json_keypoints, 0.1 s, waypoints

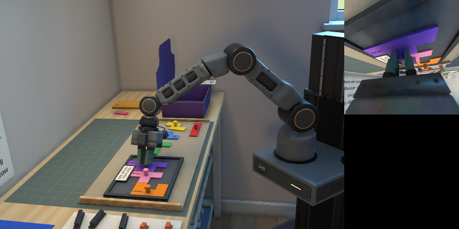R 615 -153 864, 32 24 -91, -61 79 0, 16. Base. Camera 1067 900 1451, -45 -82 -35, -87 49 -6
{"arm": {"points": [575.8, -182.2, 973.3, 625.8, -167.3, 863.7, 603.7, -138.4, 863.6]}, "base": [0.0, 0.0, 0.000]}

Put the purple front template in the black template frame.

{"arm": {"points": [575.5, -183.1, 973.0, 628.5, -172.1, 863.4, 600.4, -135.3, 863.3]}}
